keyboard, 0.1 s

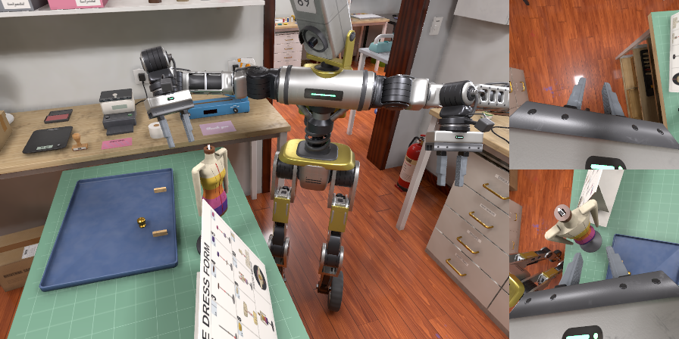R -195 409 742, 27 88 -40, -81 -1 -58, 44. L 476 468 637, -3 87 -49, -100 0 7, 31. Base. Camera 751, 0 56 83, 100 0 0

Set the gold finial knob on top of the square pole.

R> a14 f19 w4 k1 e2
